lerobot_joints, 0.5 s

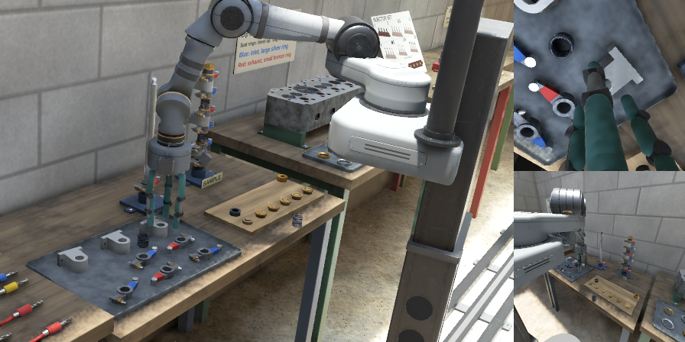R joints 31 -62 76 86 -6 21 -56, 535 122 54, 1 0 -100, 99 -14 0, 56. Torso joints 846. Base. Camera -172 1478 812, 31 -87 -37, -92 -38 12
{"j1.pos": 30.7, "j2.pos": -61.5, "j3.pos": 76.0, "j4.pos": 85.6, "j5.pos": -5.6, "j6.pos": 21.0, "j7.pos": -56.5, "grip.pos": 43, "t1.pos": 846.0, "forward.pos": 0.0, "left.pos": 0.0, "turn_left.pos": 0.0}

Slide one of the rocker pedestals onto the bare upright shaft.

{"j1.pos": 29.8, "j2.pos": -60.4, "j3.pos": 80.1, "j4.pos": 82.9, "j5.pos": -5.0, "j6.pos": 19.1, "j7.pos": -56.1, "grip.pos": 43, "t1.pos": 846.0, "forward.pos": 0.0, "left.pos": 0.0, "turn_left.pos": 0.0}
